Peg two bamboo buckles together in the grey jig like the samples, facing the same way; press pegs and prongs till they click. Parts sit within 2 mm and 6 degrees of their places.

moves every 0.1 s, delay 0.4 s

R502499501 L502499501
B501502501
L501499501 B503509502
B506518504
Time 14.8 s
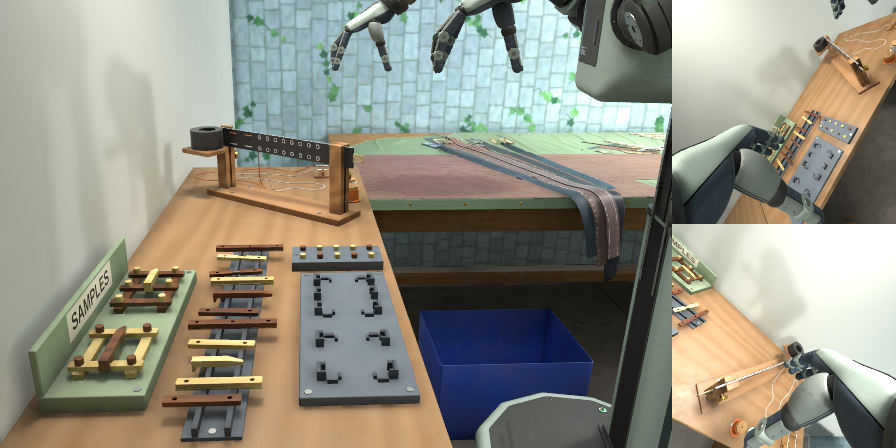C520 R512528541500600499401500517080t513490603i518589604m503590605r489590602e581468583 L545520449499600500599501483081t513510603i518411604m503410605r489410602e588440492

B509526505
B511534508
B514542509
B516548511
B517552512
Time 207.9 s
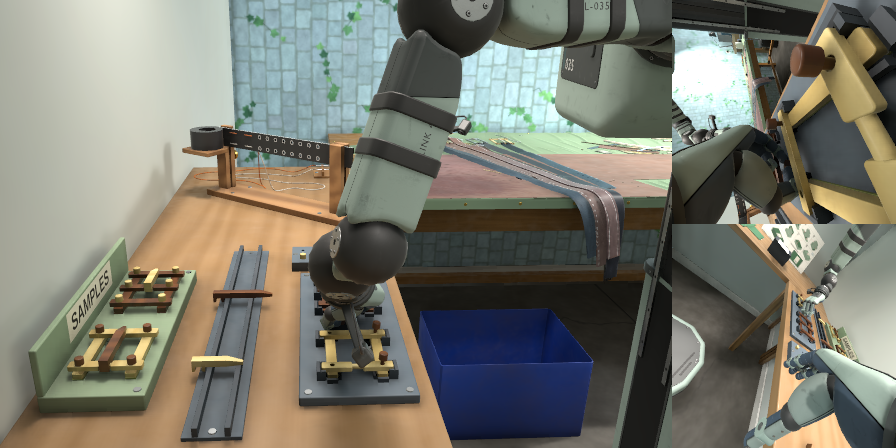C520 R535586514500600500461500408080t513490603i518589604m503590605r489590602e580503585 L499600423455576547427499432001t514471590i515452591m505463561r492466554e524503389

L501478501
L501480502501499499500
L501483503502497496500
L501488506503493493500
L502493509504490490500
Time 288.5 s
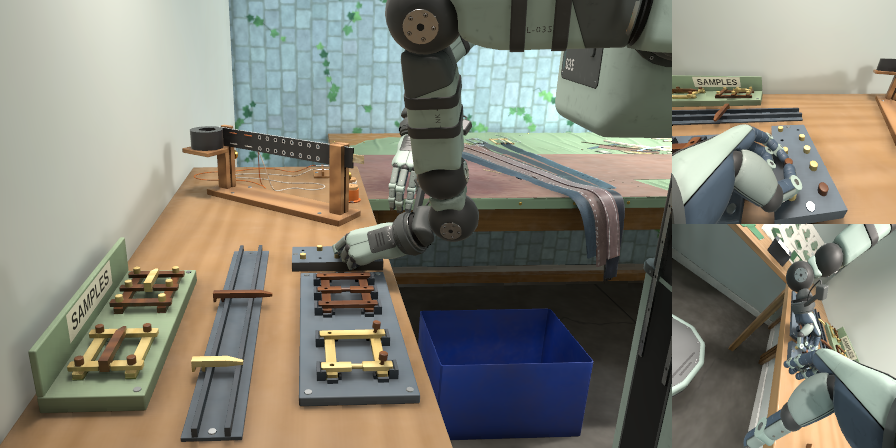C520 R535586514500600500461500408080t513490603i518589604m503590605r489590602e580503584 L506599476477565573596501529000t516469590i516451591m505463557r492465551e524504428

hold
L501500500
L501497500
L501494500
L500494500t499498499
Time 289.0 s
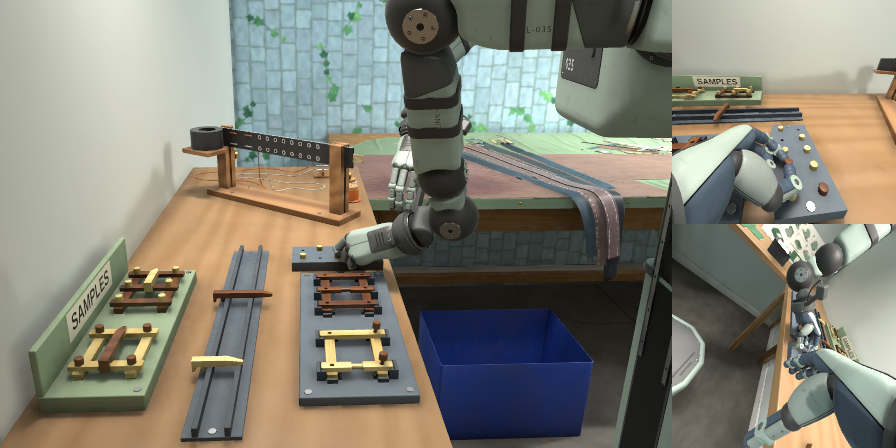C520 R535586514500600500461500408080t513490603i518589604m503590605r489590602e580503584 L506599476477565573596501529000t516469590i516451592m505463556r492465550e524504427

L501495500i500502499
Lm500500501r500500501
L501498499
hold
hold
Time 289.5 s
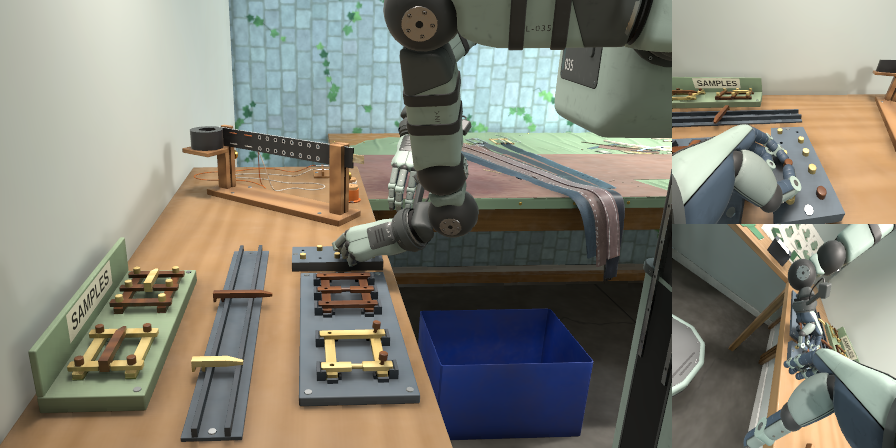C520 R535586514500600500461500408080t513490603i518589604m503590605r489590602e580503584 L506597476477565573596501529000t515469590i516451592m505463556r492465550e524503426

hold
hold
hold
hold
hold
hold
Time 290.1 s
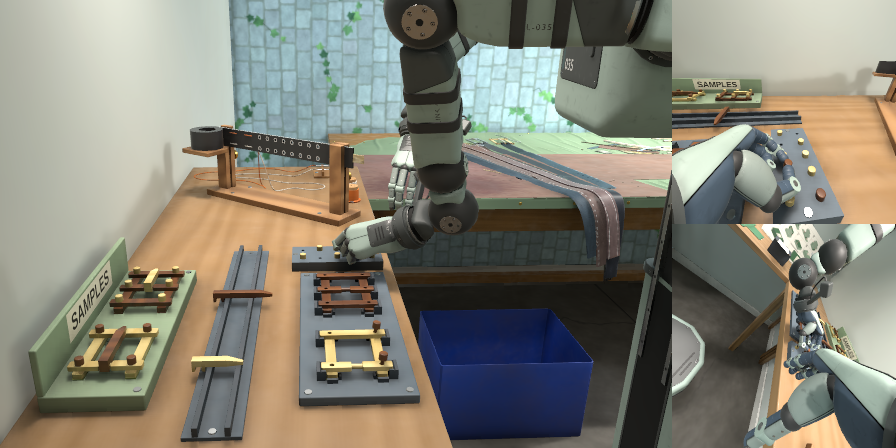C520 R535586514500600500461500408080t513490603i518589604m503590605r489590602e580503584 L506597476477565573596501529000t514469590i515451592m505464557r492465551e524503426

L501500499
L500501499
L500502499
L501502499
L501502499
L501502499
L501502499
L501502498
hold
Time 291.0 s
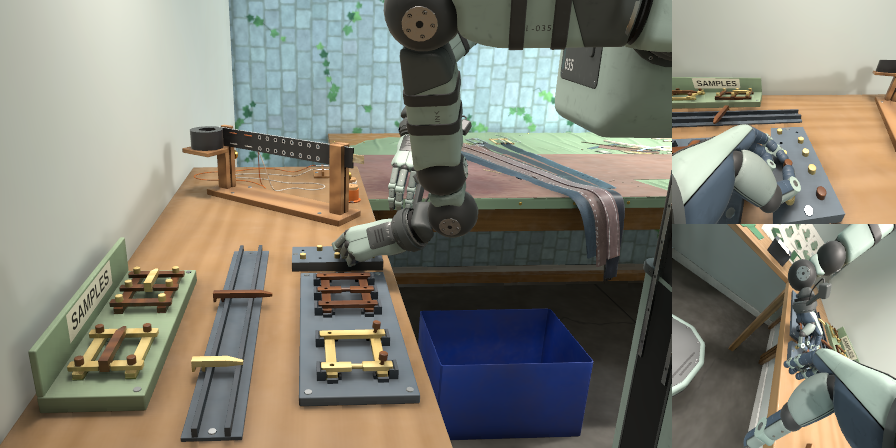C520 R535586514500600500461500408080t513490603i518589604m503590605r489590602e580503584 L506598476477565573596501529000t514469590i515451592m505464557r492465551e524503427

L501502499
L501502499
L501502499
L501502499
L501502499t499498499
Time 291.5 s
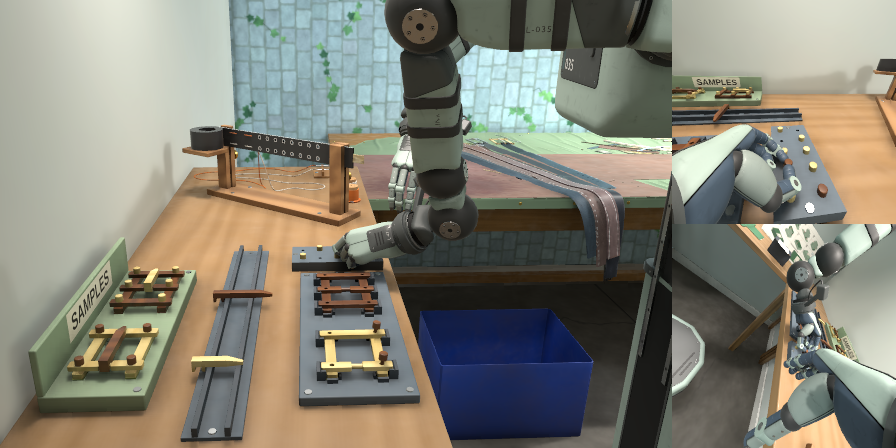C520 R535586514500600500461500408080t513490603i518589604m503590605r489590602e580503584 L506599476477565573596501529000t515469590i515451592m505464557r492465551e524504427

Lt499497499i501503498
Lm500499499r500500499
hold
Li500503499
hold
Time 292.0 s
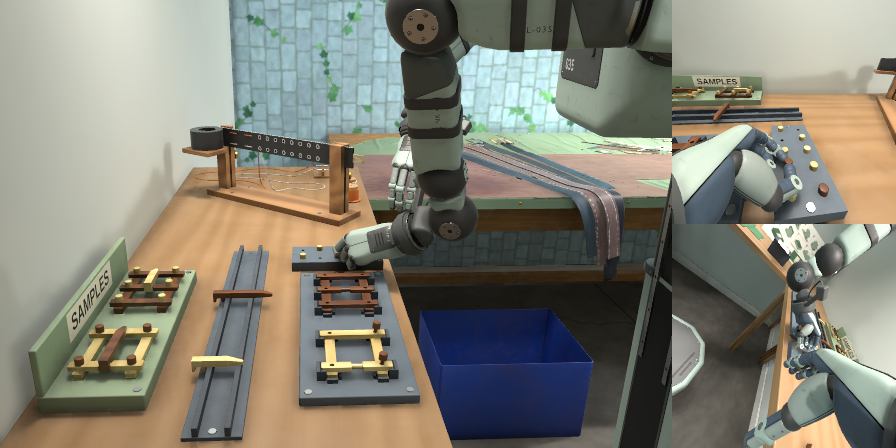C520 R535586514500600500461500408080t513490603i518589604m503590605r489590602e580503584 L506599476477565573596501529000t516469590i515451592m505464557r492465551e524504427

hold
L501500500
L501497500
L500494501
L500494500t499498499
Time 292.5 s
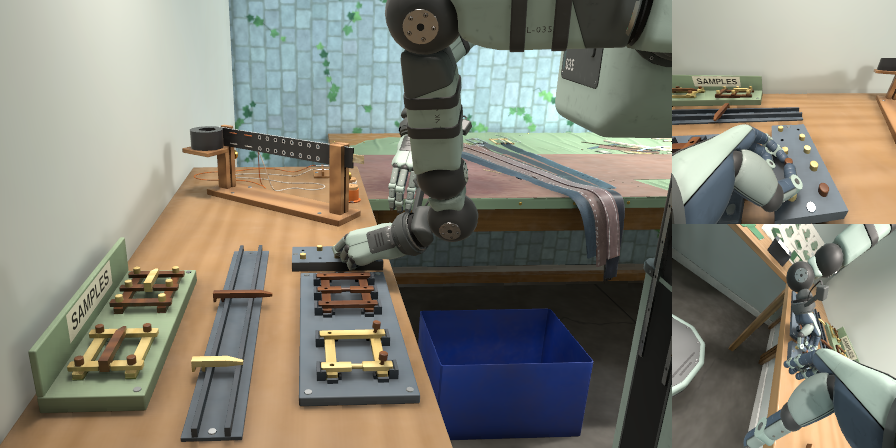C520 R535586514500600500461500408080t513490603i518589604m503590605r489590602e580503584 L506599476477565573596501529000t517469590i515451591m505463556r492465550e524504427

L501495499i501502499
Lm500501501r500500501
Li500502499
L501499499
hold
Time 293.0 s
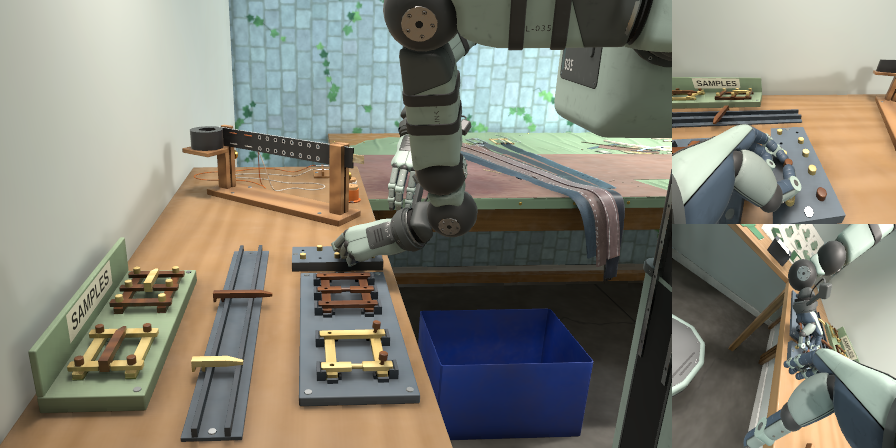C520 R535586515500600500461500408080t513490603i518589604m503590605r489590602e580503584 L506597476477565573596501529000t515469590i515451592m505463556r492465550e524503426

hold
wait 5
L501501499
hold
L501502499
L501502499
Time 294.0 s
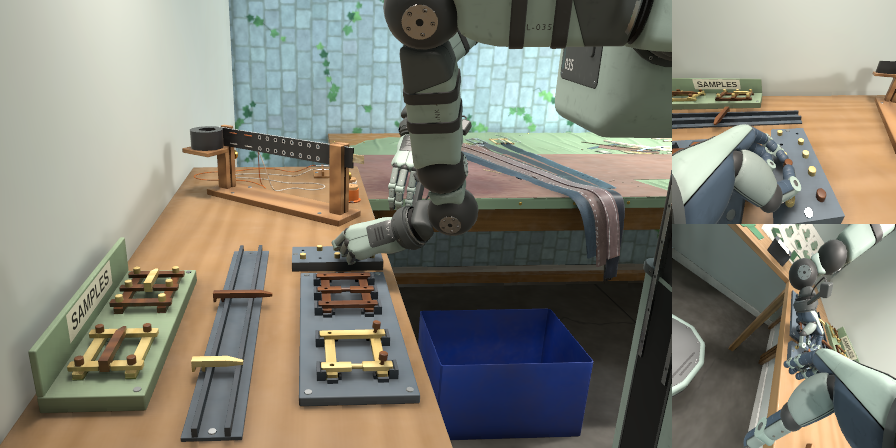C520 R535586514500600500461500408080t513490603i518589604m503590605r489590602e580503584 L506597476477565573596501529000t515469590i515451592m505464557r492465551e524503426

L501502499
L501502499
L501502499
hold
L501502498
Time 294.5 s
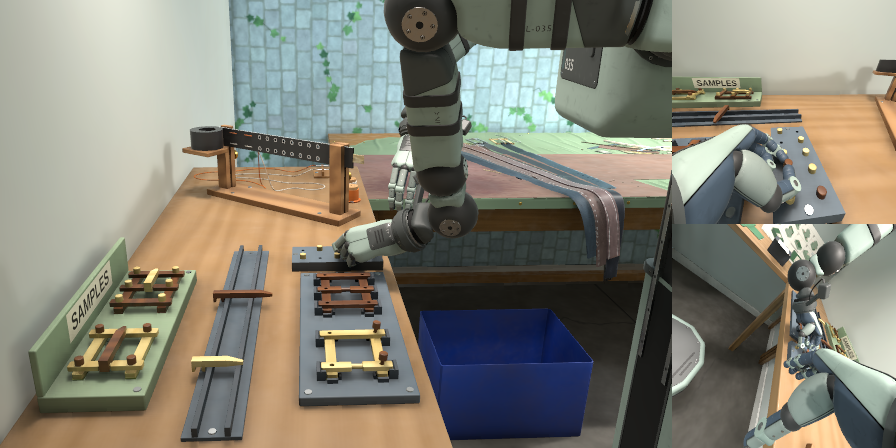C520 R535586514500600500461500408080t513490603i518589604m503590605r489590602e580503584 L506598476477565573596501529000t515469590i515451592m505464557r492465551e524504427

hold
L501502499
L500503499
hold
hold
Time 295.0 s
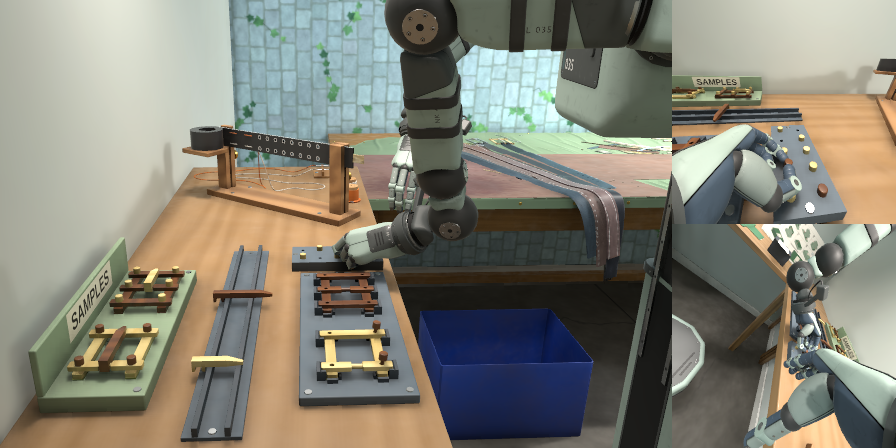C520 R535586514500600500461500408080t513490603i518589604m503590605r489590602e580503584 L506599476477565573596501529000t516469590i515451591m505464557r492465551e524504427

hold
Lt498497499i501503499
Lm500499499r500500499
hold
hold
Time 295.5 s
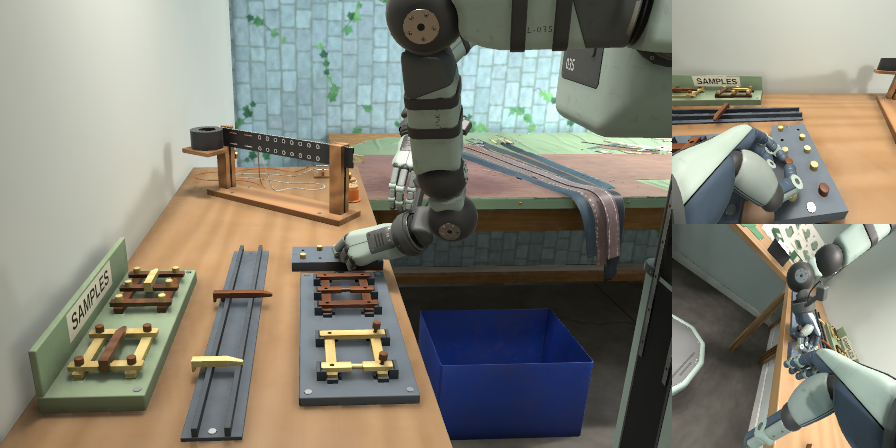C520 R535586514500600500461500408080t513490603i518589604m503590605r489590602e580503584 L506599476477565573596501529000t517469590i515451591m505464557r492465551e524504427

L501500500
L501497500
L501495500
L501494500t499498499i500502499
L501495500
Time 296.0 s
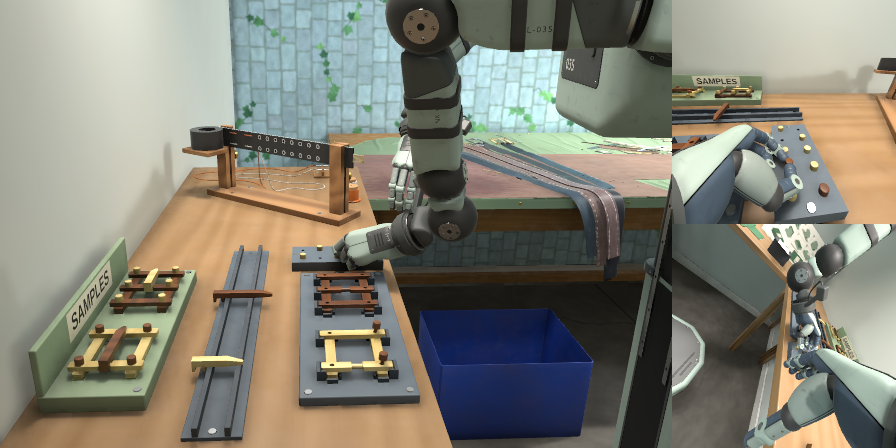C520 R535586514500600500461500408080t513490603i518589604m503590605r489590602e580503584 L506599476477565573596500529000t517469590i516451592m505463556r492465550e524504427

L501497499m500501501r500500501
L501498499
hold
hold
hold
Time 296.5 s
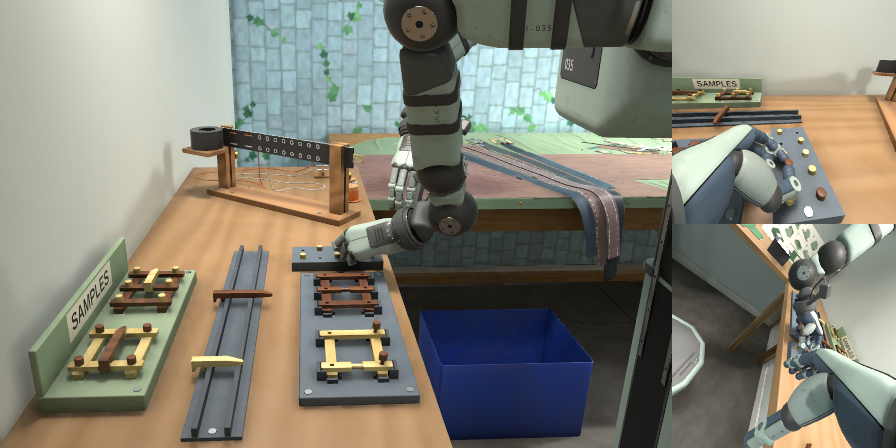C520 R535586514500600500461500408080t513490603i518589604m503590605r489590602e580503584 L506597476477565573596501529000t515469590i516451592m505463556r492465550e524503426

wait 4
L501500499
L501501499
L501502498
L501502498
L501502499
L501502499
hold
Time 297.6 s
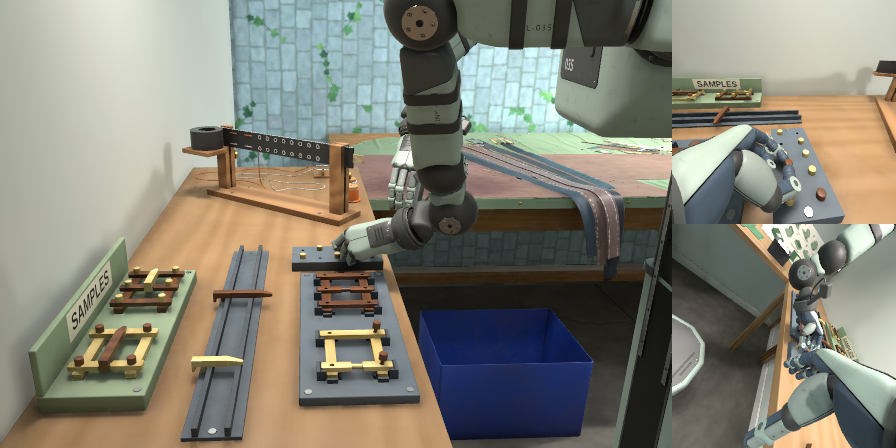C520 R535586514500600500461500408080t513490603i518589604m503590605r489590602e580503584 L506597476477565573596501529000t515469590i516451592m505464557r492465551e524503426

L500501498
L500502499
L501502499
L501503499
L501503499
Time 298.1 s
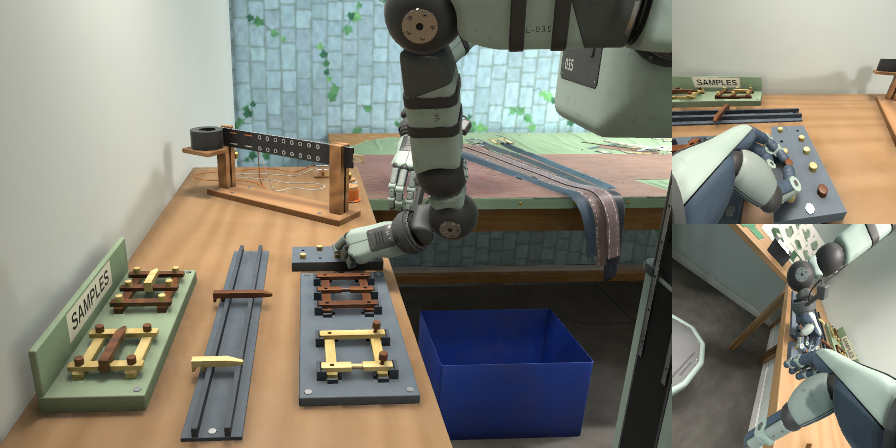C520 R535586514500600500461500408080t513490603i518589604m503590605r489590602e580503584 L506598476477565573596501529000t515469590i516451592m505464557r492465551e524504427

L501503499
hold
Lt498497499i500503499
Lr500500499
Lm500499499
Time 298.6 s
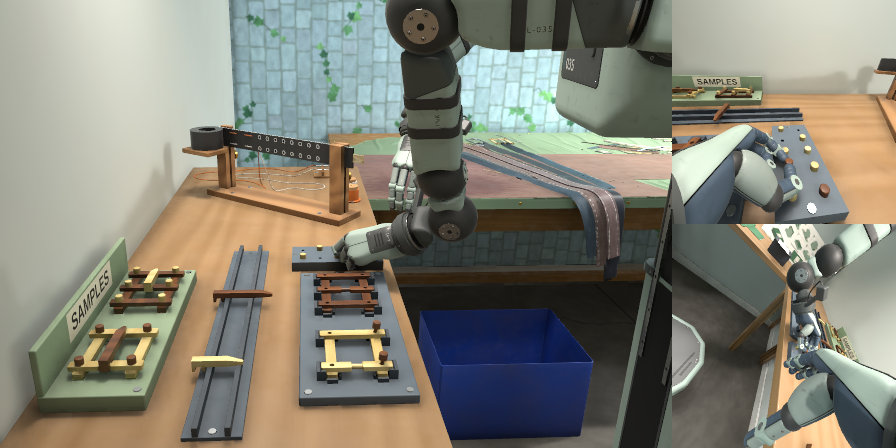C520 R535586514500600500461500408080t513490603i518589604m503590605r489590602e580503584 L506599476477565573596501529000t517469590i516451592m505464557r492465551e524504427

hold
hold
L501501500
L501498500
L501496500
L501495500
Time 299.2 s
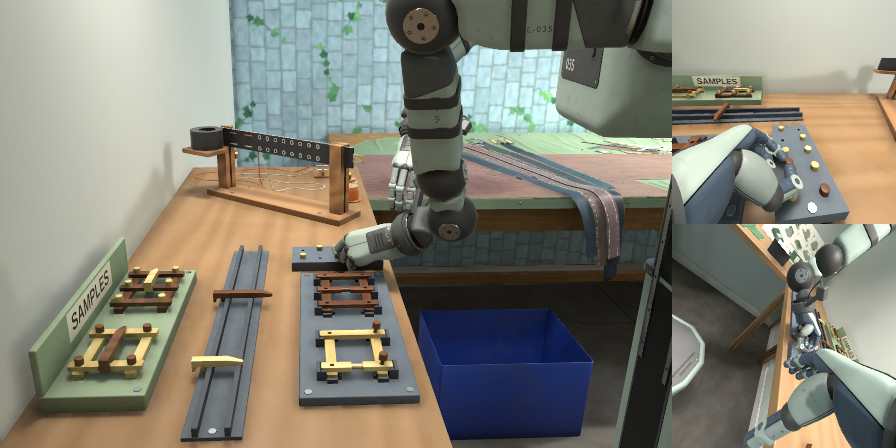C520 R535586514500600500461500408080t513490603i518589604m503590605r489590602e580503584 L506599476477565573596501529000t517469590i515451592m505463556r492465550e524504427

L501495499t500498499i501502499
L501496499i500502499m500500501
Lr500500501
hold
hold
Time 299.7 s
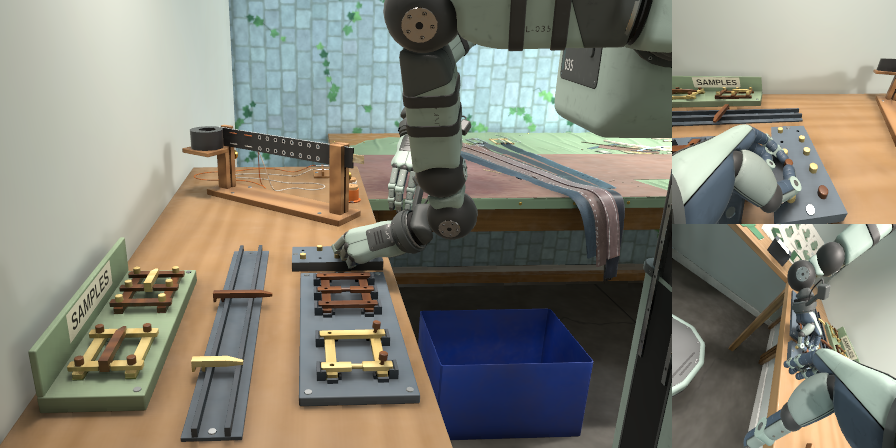C520 R535586515500600500461500408080t513490603i518589604m503590605r489590602e580503584 L506598476477565573596501529000t515469590i515451592m505463556r492465550e524504427

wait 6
L502500499
hold
L501501499
L501502499
L501502499
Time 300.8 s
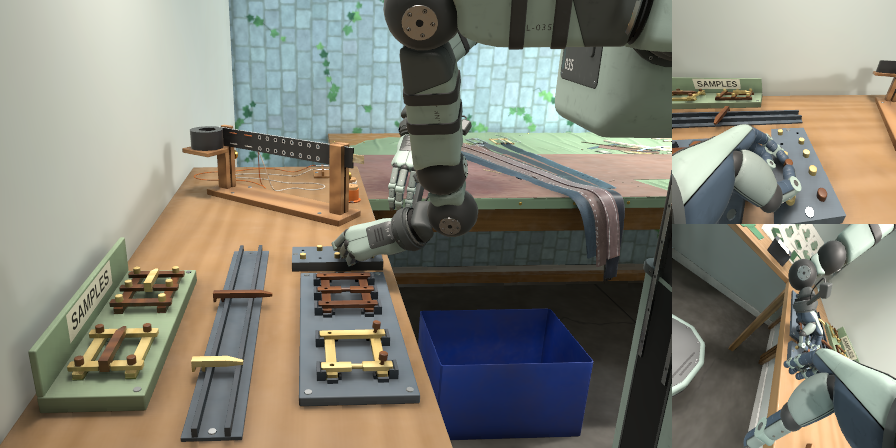C520 R535586514500600500461500408080t513490603i518589604m503590605r489590602e580503584 L506597476477565573596501529000t515469590i515451592m505463557r492465551e524503426

L501502498
L501502498
L501502499
L500502499
L501502499
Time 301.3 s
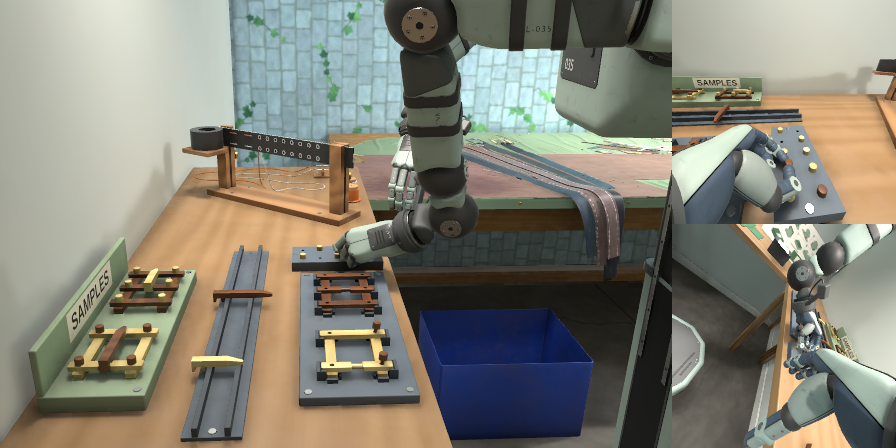C520 R535586514500600500461500408080t513490603i518589604m503590605r489590602e580503584 L506598476477565573596501529000t515469590i515451592m505463557r492465551e524504427

L501502499
L501503499
hold
Lt498497499
Li501503498r500500499
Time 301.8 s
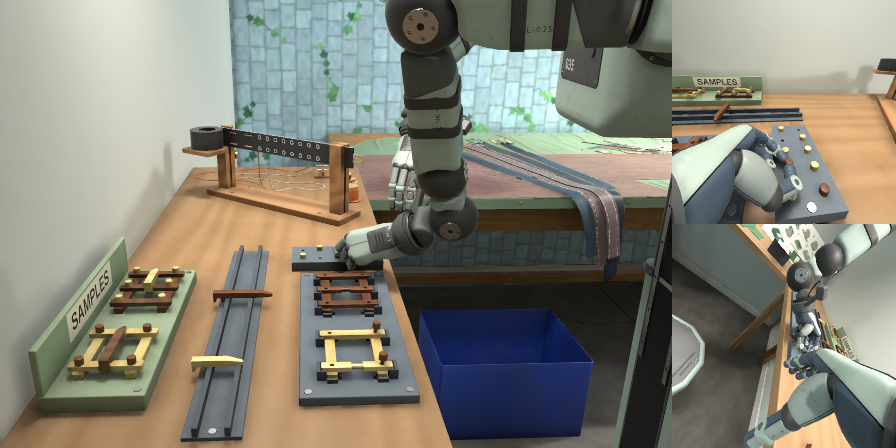C520 R535586514500600500461500408080t513490603i518589604m503590605r489590602e580503584 L506599476477565573596501529000t516470590i515451592m505463557r492465551e524504427

Lm500500499
hold
hold
L501501500
L501497500
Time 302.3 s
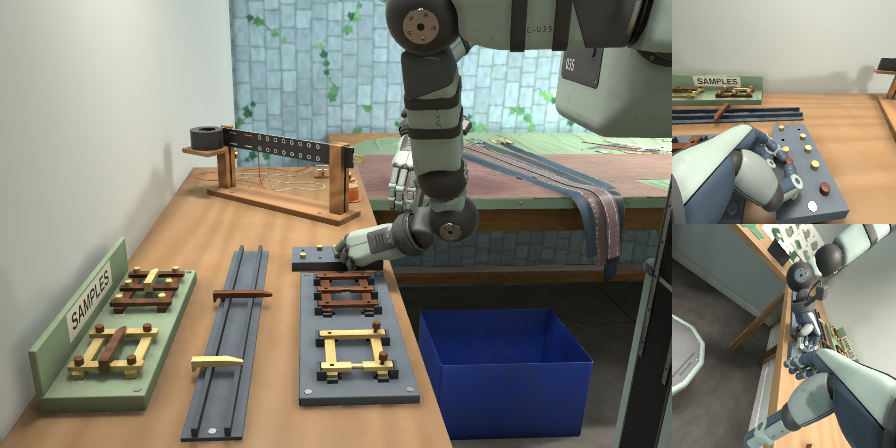C520 R535586514500600500461500408080t513490603i518589604m503590605r489590602e580503584 L506599476477565573596501529000t517469590i515451592m505463557r492465550e524504427

L501495500
L500495500i500502499
L501495500t500498499m500500501
Lr500500501
L501498499
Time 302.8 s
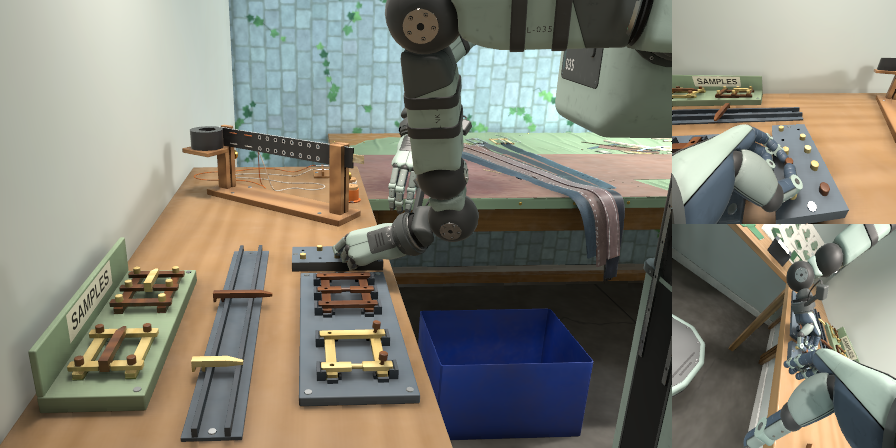C520 R535586514500600500461500408080t513490603i518589604m503590605r489590602e580503584 L506599476478565573596500529000t516469590i516451591m505463556r492465550e524504427

hold
hold
hold
hold
hold
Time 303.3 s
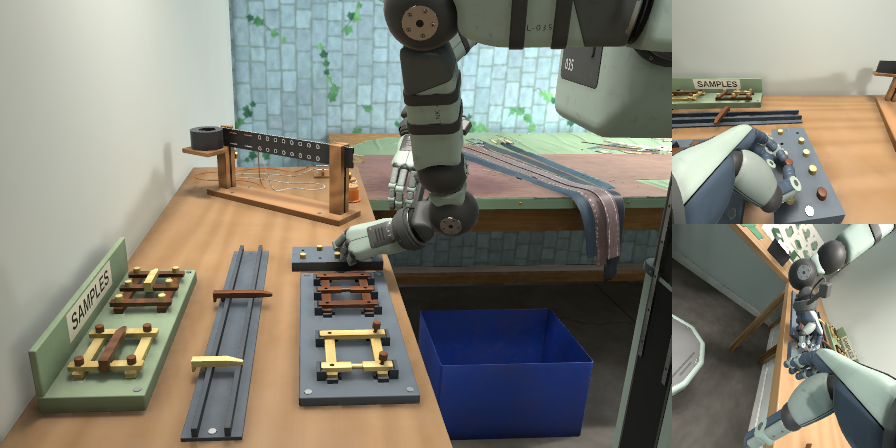C520 R535586514500600500461500408080t513490603i518589604m503590605r489590602e580503585 L506597476477565573596501529000t515469590i515451591m505463556r492465550e524503426

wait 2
L501499499500499500500
L501499499500498500500
L501499499501496499500
L501498498502492498500
L501498498502488497500
L500499498502485497500
L499499497503484497500
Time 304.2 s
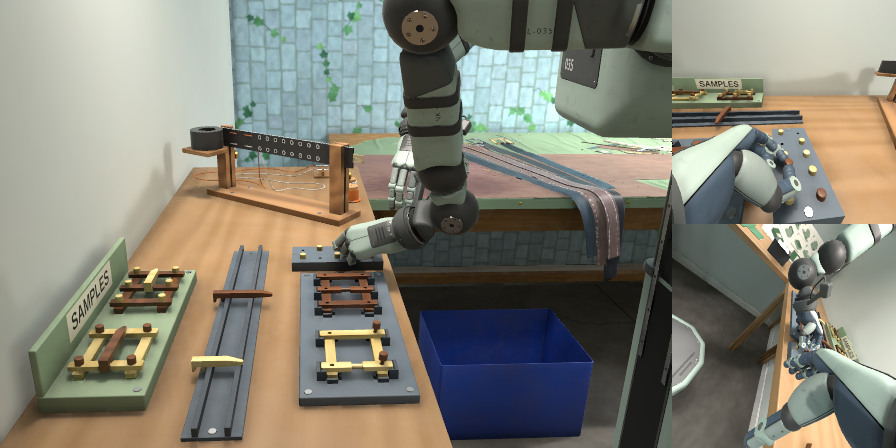C520 R535586515500600500461500408080t513490603i518589604m503590605r489590602e580503584 L506597476476565572595501531000t515469590i515451591m505463556r492465551e523504424

L500499497503485497500
L500498499502487497500
L501499499502489498500
L501499499502492499500
L501499500501496499500
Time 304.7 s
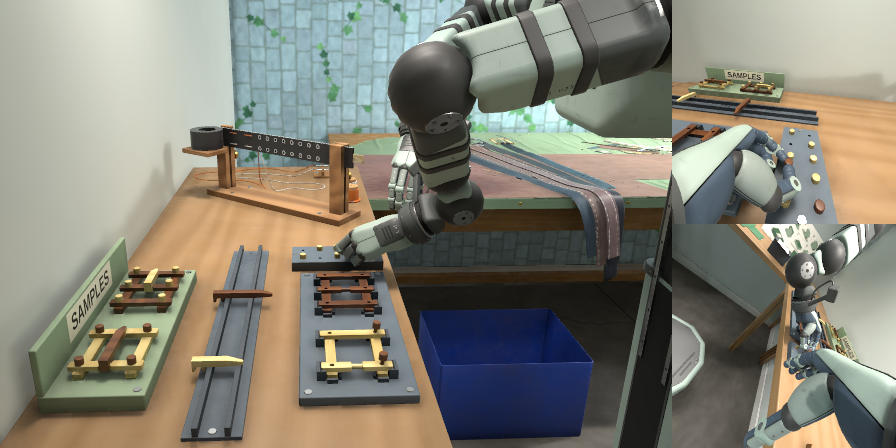C520 R535586514500600500461500408080t513490603i518589604m503590605r489590602e580503584 L506597475463564568585493553000t515469590i515451591m505463556r492465551e524523405

L500499499
hold
hold
hold
hold
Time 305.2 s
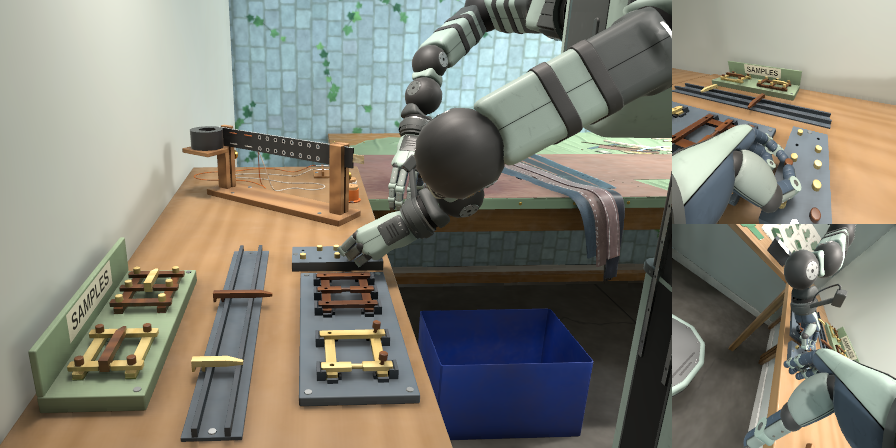C520 R535586515500600500461500408080t513490603i518589604m503590605r489590602e580503585 L506597475456564563576489564000t515469590i515451591m505463556r492465551e530538398

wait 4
L502500500
L503500501
L503501502
L503501502
hold
hold
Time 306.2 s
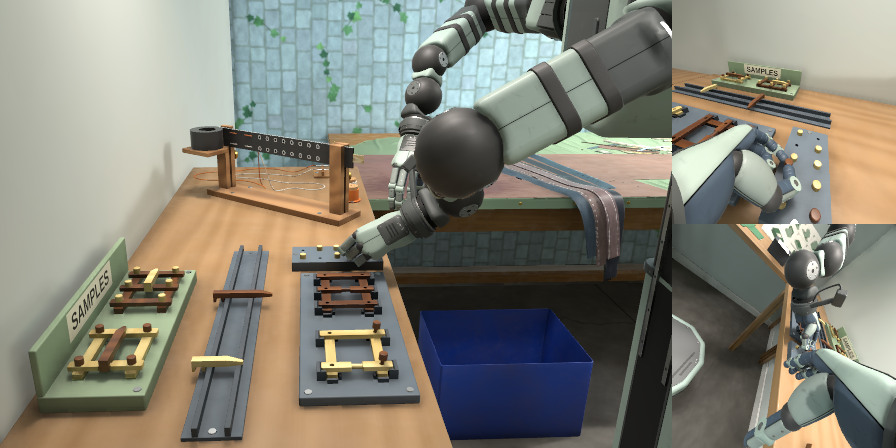C520 R535586514500600500461500408080t513490603i518589604m503590605r489590602e580503584 L506597476456564563576489564000t515469590i515451591m505463556r492465551e530538398

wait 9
L501500499
L501501500
L501502500
L501502499
L501502499
hold
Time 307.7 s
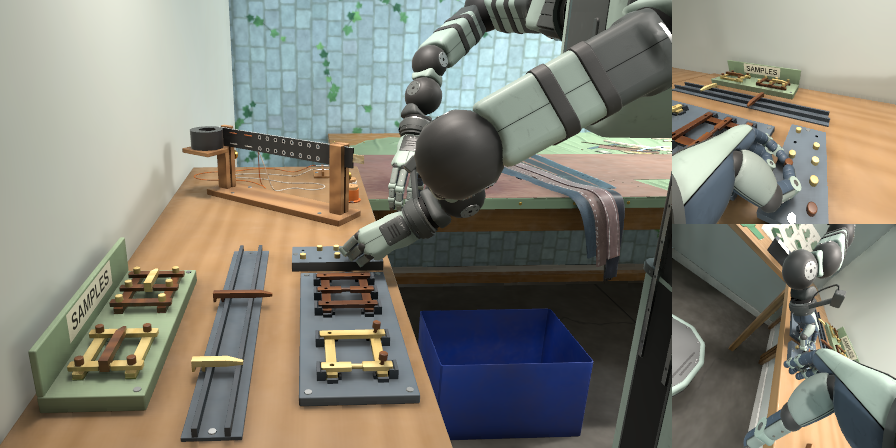C520 R535586514500600500461500408080t513490603i518589604m503590605r489590602e580503584 L507598476456564563576489564000t515469590i515451591m505463556r492465551e531539399

L501501499
L501502499
L501502499
L501501499
L501501499
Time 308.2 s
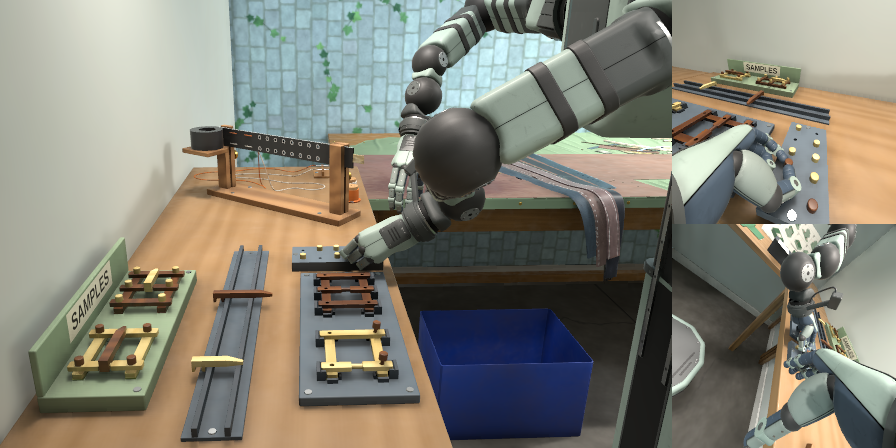C520 R535586514500600500461500408080t513490603i518589604m503590605r489590602e580503584 L507599477456564563576489564000t515469590i515451591m505463556r492465551e530539400

hold
hold
hold
hold
hold
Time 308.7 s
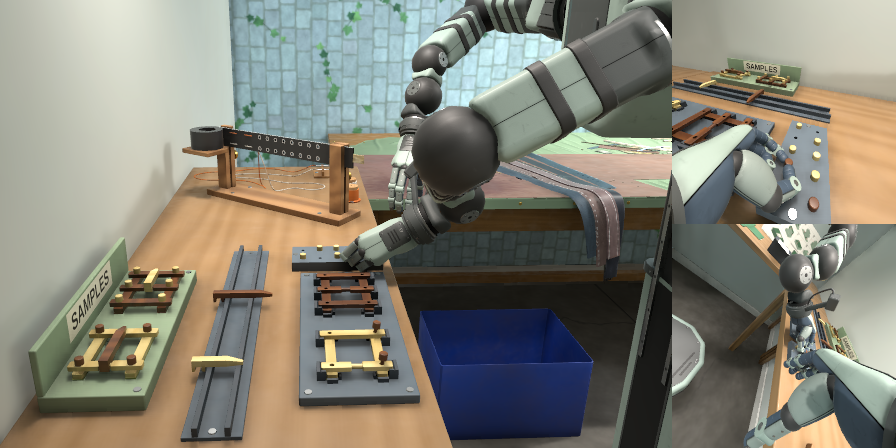C520 R535586514500600500461500408080t513490603i518589604m503590605r489590602e580503584 L507600477456564563576489564000t515469590i515451591m505463556r492465551e530538401

Lt500499500i500501500
Lt500499500i500501500
Lt500501500i500499500
hold
Lt500502500i500499500
Li500498500
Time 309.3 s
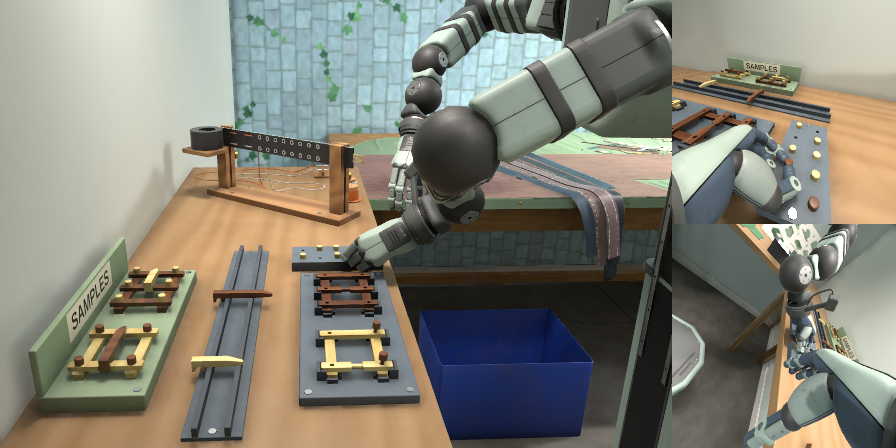C520 R535586514500600500461500408080t513490603i518589604m503590605r489590602e580503584 L507600477456564563576489564000t515469590i515451592m505463556r492465551e530538401

Lt500503500i500497500
Lt500503500m500500502r500500502
Lm500501504r500501503
Lm500501504r500501504
L501499499t500501500m500500503
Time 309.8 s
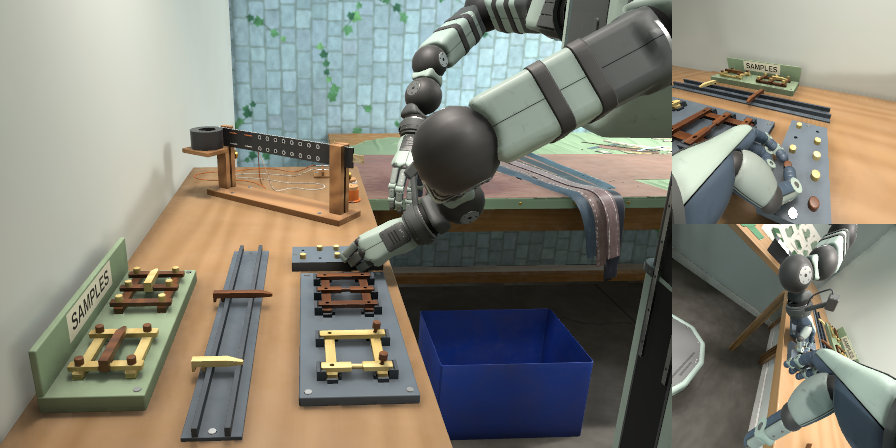C520 R535586514500600500461500408080t513490603i518589604m503590605r489590602e580503584 L507600477456564563576489564003t515471590i515449592m505463557r492465551e530538401

L501498499m500500502
L501495499
L501493499i499499500m500500501r500500501
L501489498
L501482498
L501477499
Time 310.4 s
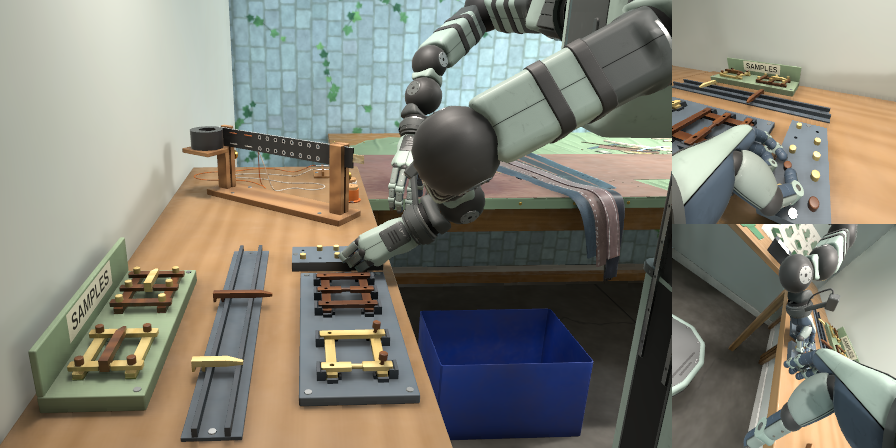C520 R535586514500600500461500408080t513490603i518589604m503590605r489590602e580503584 L507600477456564563576489564006t515474590i515447592m505463561r492466555e530538401

L500474498500501501500
L500476498498504502500
L500483499496509503500
L500490499494513504500
L500495500493516504500
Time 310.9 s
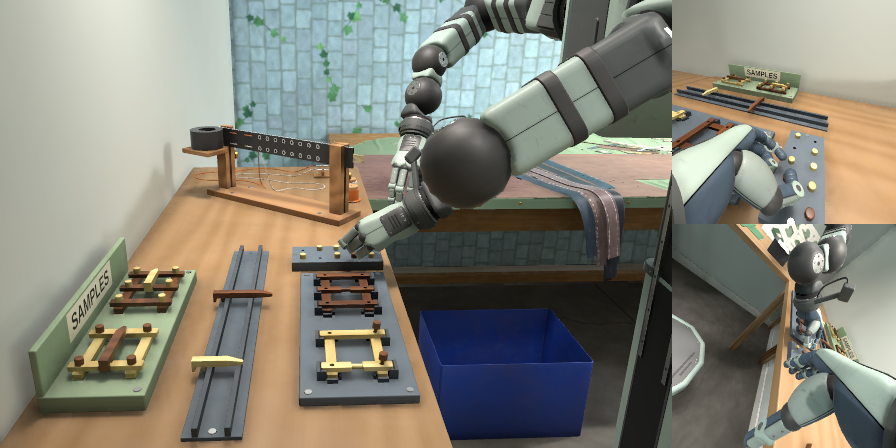C520 R535586514500600500461500408080t513490603i518589604m503590605r489590602e580503584 L507593477456564563576489564007t515474590i515446592m505463562r492466556e532541396

L501498500493516504500
L501499500493516504500
L501500500493516504500
L501500500493517504500
L501500499492516504500
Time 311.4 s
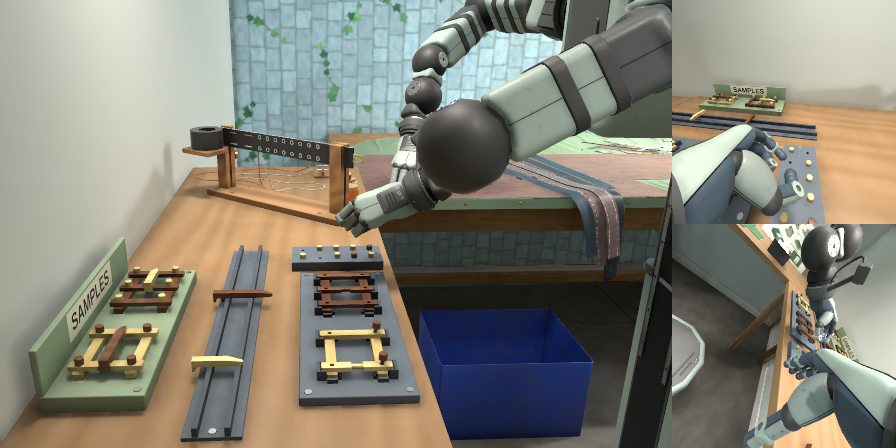C520 R535586514500600500461500408080t513490603i518589604m503590605r489590602e580503584 L507585476464567565587498550007t515474590i515446592m505463562r492466556e529533393

L500500498492516504500
L501500498492516503500
L500499498492516504500
L501500498493516504500
L500500498493516504500
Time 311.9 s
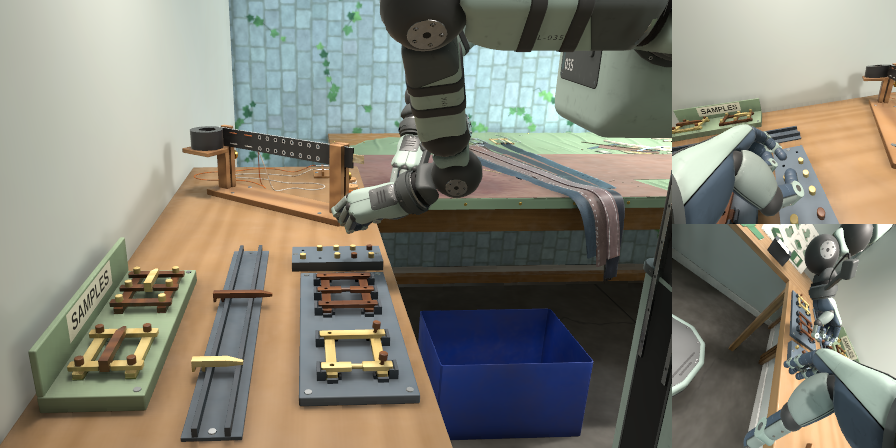C520 R535586515500600500461500408080t513490603i518589604m503590605r489590602e580503585 L507585476478573564597510522007t515474590i515446592m505463562r492466556e522500411

L500499498493516504500e511496524
L500499499493516504500e503500507
L500499499493516504500e499501498
L500499499493516504500
L500499499493516504500e499500498
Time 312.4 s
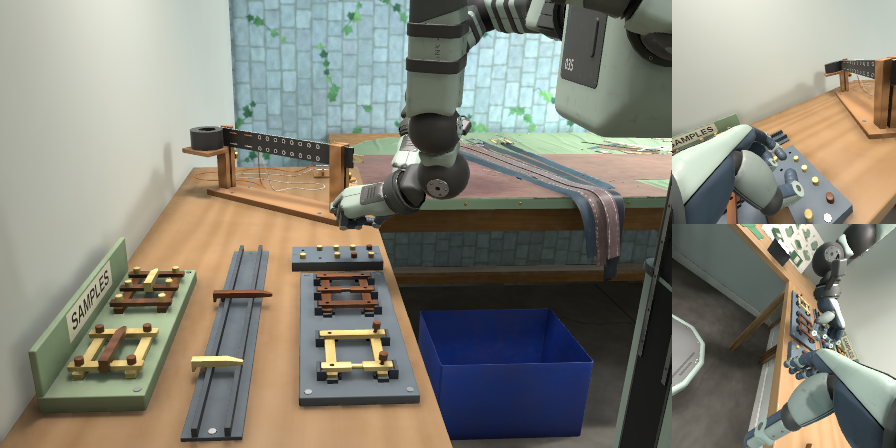C520 R535586514500600500461500408080t513490603i518589604m503590605r489590602e580503584 L506585476490581558598519490007t515474590i515446592m505463562r492466556e530484436

L501499500493516504500
L501500499493516504500e498500495
L501499500493517505500
L500499499493516504500e500498498
L501499500493516504500
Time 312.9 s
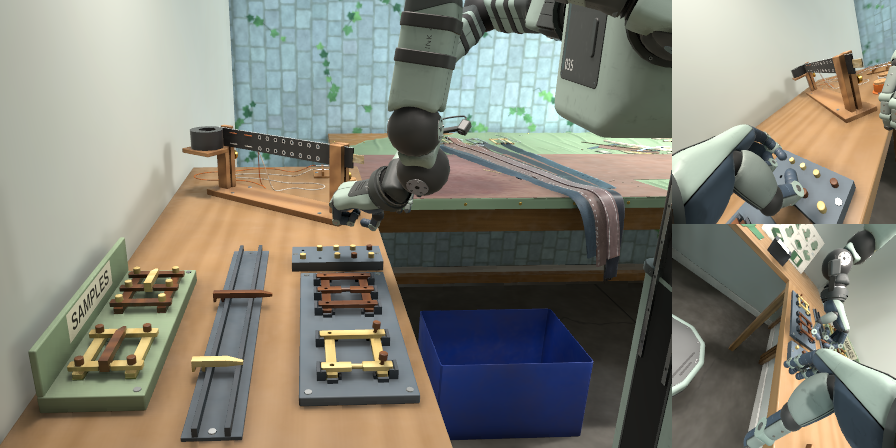C520 R535586514500600500461500408080t513490603i518589604m503590605r489590602e580503584 L506585475500588548589522459007t515474590i515446592m505463562r492466556e531483438

L501499499493516504500e500497498
L501499500493517504500
L500499499493516504500
L501499499493516504500e502497502
L501499500493516505500e500497498
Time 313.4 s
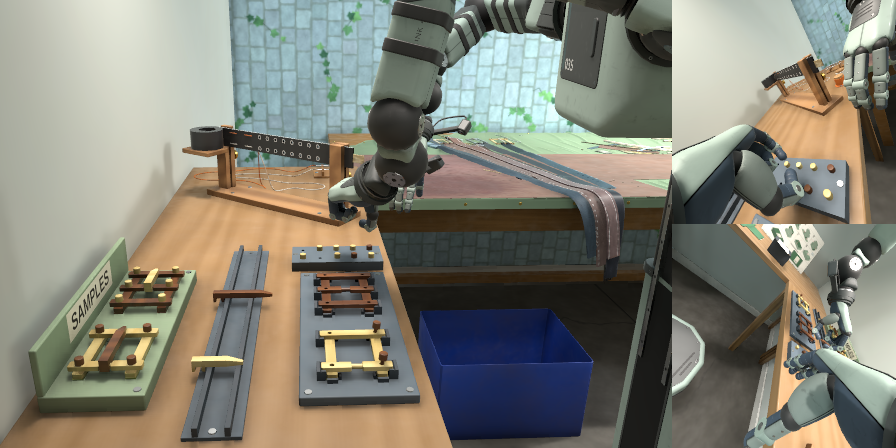C520 R535586514500600500461500408080t513490603i518589604m503590605r489590602e580503584 L506585475505594535570521432007t515474590i515446592m505463562r492466556e531482437

L501499500493516505500
L501499500493516504500e502496501
L502499500493516504500e501497499
L501499500493516504500e500498498
L501500499493515504500e500499500
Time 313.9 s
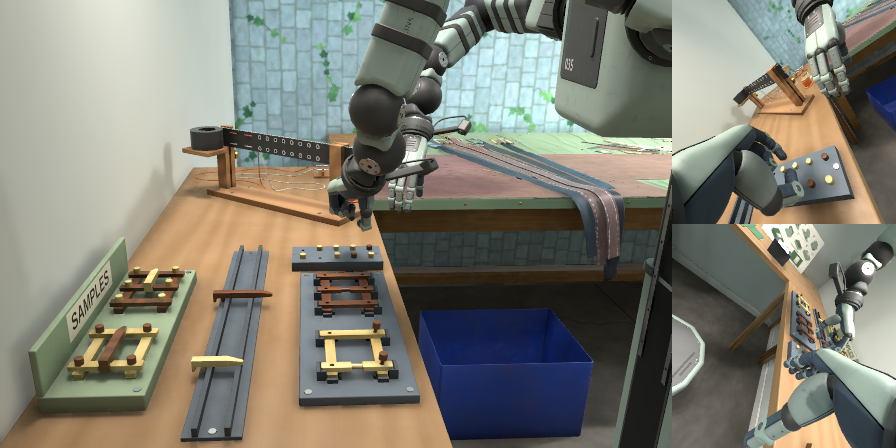C520 R535586515500600500461500408080t513490603i518589604m503590605r489590602e580503584 L506585475506598520545515412007t515474590i515446592m505463562r492466556e532480437

L501501499494513503500
L501503499495511503500e500502501
L502503499497508502500
L502502499498504501500
L501501499
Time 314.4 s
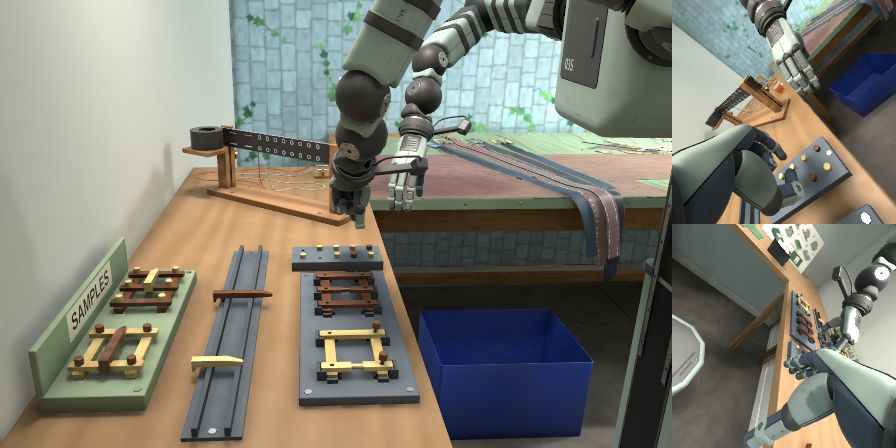C520 R535586514500600500461500408080t513490603i518589604m503590605r489590602e580503584 L506585475502600505516505401007t515474590i515446592m505463562r492466556e533479437

hold
hold
hold
hold
hold
